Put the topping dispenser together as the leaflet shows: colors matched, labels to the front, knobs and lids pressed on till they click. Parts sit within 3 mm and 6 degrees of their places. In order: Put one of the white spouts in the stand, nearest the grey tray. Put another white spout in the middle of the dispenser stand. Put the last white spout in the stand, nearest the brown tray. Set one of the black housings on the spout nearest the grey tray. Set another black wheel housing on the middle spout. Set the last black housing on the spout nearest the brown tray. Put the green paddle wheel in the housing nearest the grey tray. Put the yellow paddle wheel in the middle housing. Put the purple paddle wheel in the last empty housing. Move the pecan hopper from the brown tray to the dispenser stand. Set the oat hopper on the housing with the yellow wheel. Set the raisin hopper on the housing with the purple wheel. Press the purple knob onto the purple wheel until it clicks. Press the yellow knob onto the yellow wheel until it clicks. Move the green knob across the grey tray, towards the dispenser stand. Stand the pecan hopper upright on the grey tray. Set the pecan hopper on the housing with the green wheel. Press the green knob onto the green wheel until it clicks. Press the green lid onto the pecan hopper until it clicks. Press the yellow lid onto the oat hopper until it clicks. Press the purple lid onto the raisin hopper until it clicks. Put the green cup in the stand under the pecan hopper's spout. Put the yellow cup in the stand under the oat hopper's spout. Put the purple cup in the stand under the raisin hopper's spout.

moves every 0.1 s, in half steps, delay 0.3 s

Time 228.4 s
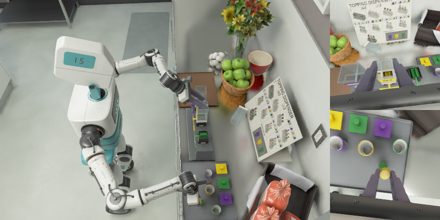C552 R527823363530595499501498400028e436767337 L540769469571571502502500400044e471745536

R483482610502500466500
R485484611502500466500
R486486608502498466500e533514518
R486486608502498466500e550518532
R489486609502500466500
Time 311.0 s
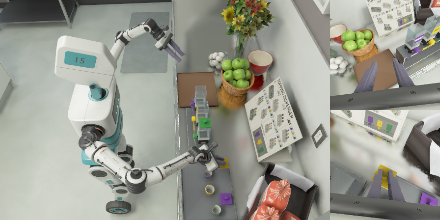C552 R565813410562575523536500407015e459752357 L512761551567569474464500407044e417760602

R496398544e506454526
R493402552e509456533
R493410561e512456541
R490416569e513456547
R487422577e511456552
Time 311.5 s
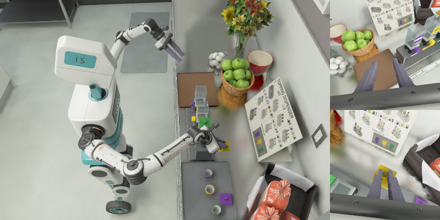C552 R563785421561576523536500407015e460740363 L512761551567569474464500407044e417760602

R483428581
R472438588
R463452590
R450474592
R440496590e495470533
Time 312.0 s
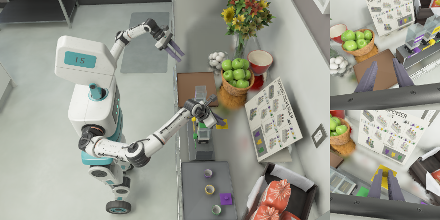C552 R559764442561576523535500406015e463729377 L512761551567569474464500407044e418760602

R436512585e494474529
R438522575e497482526
R456524552e499492518
R475520527e500496509
R489510510
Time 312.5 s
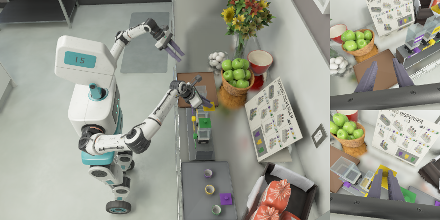C552 R543763466562575523535499406015e462721387 L512761551567569474464500407044e417760602

R498502501
hold
hold
hold
R500502500
R503504501
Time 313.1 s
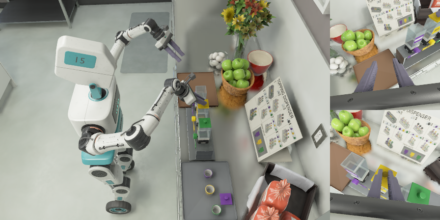C552 R539766469561575523536500407015e462721388 L512761551567569474464500407044e417760602

R503508501
R500510500502500499500
R500512500
R500508500
hold
hold
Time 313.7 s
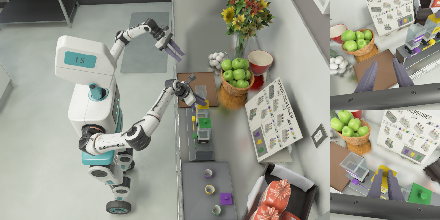C552 R540768470562575524536500407015e463722387 L512761551567569474464500407044e417760602

R502508499499500503500
R503516501
R503526501497502504500
R504536500496502506500
R504540500
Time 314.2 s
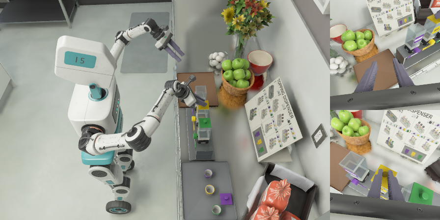C552 R540769470561575524536501407015e463722387 L512761551567569474464500407044e417760602

R506542499495502509500
R506544499
hold
hold
R504530498495500504500
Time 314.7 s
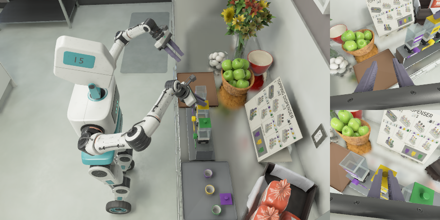C552 R540769470561576524535501406015e464723388 L511760551567569474464500407044e417760602

R501518497496500502500
R501510497498500501500
R501502497
hold
R500502500497500499500
hold
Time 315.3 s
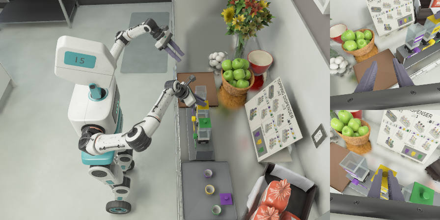C552 R540769470561575524535502406015e463723387 L512761551567569474464500407044e417760602

hold
R502502499498500501525
hold
hold
hold
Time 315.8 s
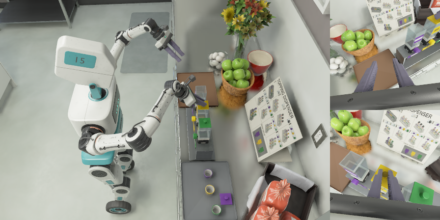C552 R540769470561575524535501406015e463723388 L512761551567569474464500407044e418760602

hold
hold
hold
hold
R487488495500502500500
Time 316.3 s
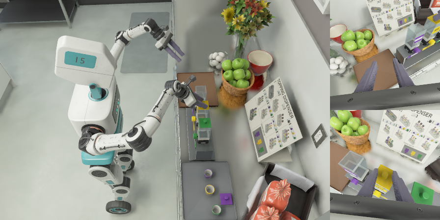C552 R540769470561576523535500406040e463723388 L512761551567569474464500407044e418760602

R474478486e482480484
R461476463500504500500
R453484438500506500500
R455496417500508500500
R461508401500508500500e456506415
R469520395501508502500e453516414
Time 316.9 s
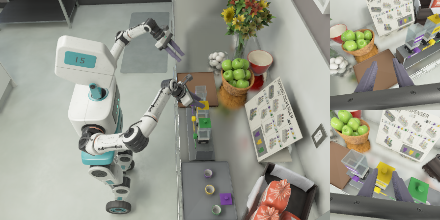C552 R533765464562575521533500405040e458719380 L512761551567569474464500407044e417760602

R477530394499508503500e457528416
R491540396498508501500e460538424
R502550400498508501500e463544431
R513556404499508503500e469546442
R525558407501508502500e474546453
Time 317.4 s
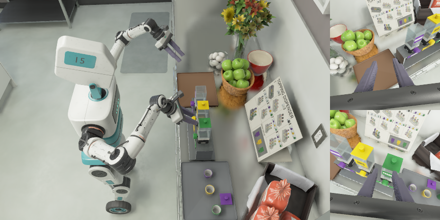C552 R525769437564575517526500403040e446725357 L512761551567569474464500407044e417760602

R534560411500508500500
R542562414498508501500
R546562419498508501500
R550562422499508498500
R552560423499508498500e498526490
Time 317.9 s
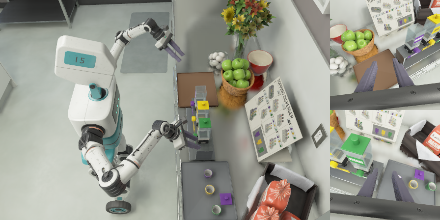C552 R531785411565575513519501402040e439738344 L512761551567569474464500407044e417760602

R553562425500508500500e505520497
R554562426500508500500
R555562424500510500500
R555560424499508498500
R555560428499508498500
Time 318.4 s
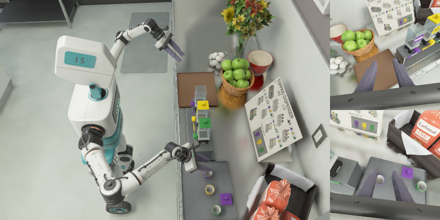C552 R545802390565576508512501401040e440746342 L512761551567569474464500407044e417760602

R551556434500508500500
R546550441500508500500e528516518
R533536458499506498500
R519520475499504498500
R509506491
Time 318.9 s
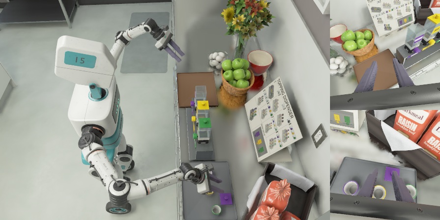C552 R559819370565576503504501400040e446753345 L512761551567569474464500407044e417760602

hold
R500500500
hold
R500502500
R503510501500502500500
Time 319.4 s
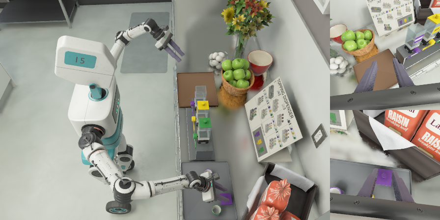C552 R563823365566575501502500400040e448754346 L512761551567569474464500407044e418760602

R507520501
R509536500
R512548501
R509542500
R506526499
R503512501
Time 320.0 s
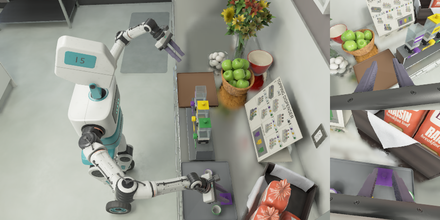C552 R565831365566575501501500400040e451757348 L512761551567569474464500407044e418760602

hold
hold
R500500500500500500460
hold
hold
hold
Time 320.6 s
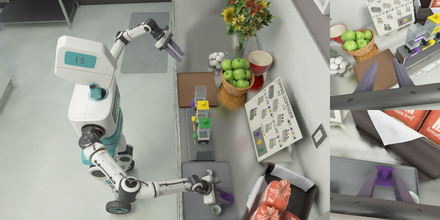C552 R566834365566575501501500400040e452759349 L512761551567569474464500407044e418760602

hold
hold
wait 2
R499484503
R499464512
R500438538e503466505
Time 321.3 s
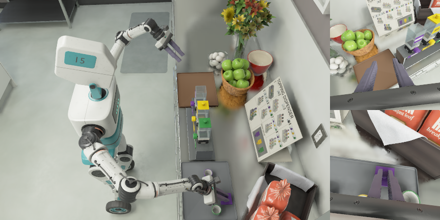C552 R566834365566575501501500400015e452759349 L512761551567569474464500407044e418760602

R498424563e508458512
R498418576e510456517
R499420578
R498424580
R498426580
